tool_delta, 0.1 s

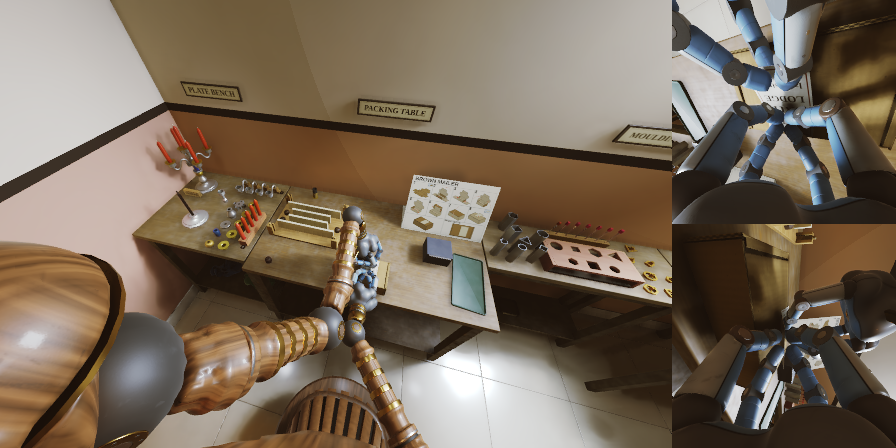R 129 876 474, 27 31 91, 73 -68 2, 16, tips 0 -18 179, 18 0 179, 0 18 179, -15 2 177. L 161 890 547, 34 93 -16, -89 27 -36, 8, tips 0 15 171, 13 0 173, 0 -13 172, -16 -1 172. Base. Camera 1756, 0 75 66, 100 0 0

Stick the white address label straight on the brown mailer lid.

R497499500500500500501t500500500i500500500m500500499r489498504 L499501505500500500510t500507505i505500502m500496502r495501503 B500500500
